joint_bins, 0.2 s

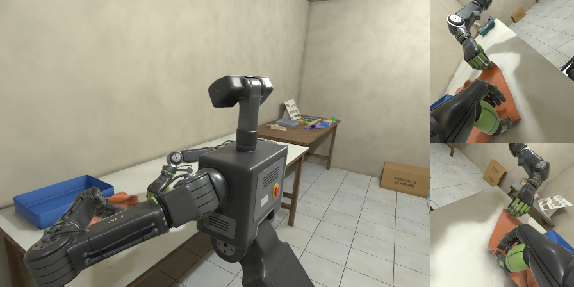R joints 71 39 -82 98 102 -56 -45, 437 -46 850, 0 7 -100, -7 99 7, 2, tips 16 41 123, 21 58 125, 4 57 125, -13 54 122, -28 56 109. L joints 59 61 -70 111 98 -56 -43, 406 169 842, 1 -5 -100, -14 99 -5, 35, tips 15 -22 124, 21 -72 126, 4 -72 125, -13 -73 122, -27 -74 110. Torso joints 376. Base. Camera -318 694 1438, 53 -81 -27, -83 -56 5

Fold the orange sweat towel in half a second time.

128 127 128 128 127 129 129 0 128 128 128 128 128 128 128 128 128 128 128 128 128 128 128 127 128 128 128 128 129 127 124 128 131 128 128 126 128 128 126 128 128 125 128 128 126 128 128 128 128 128
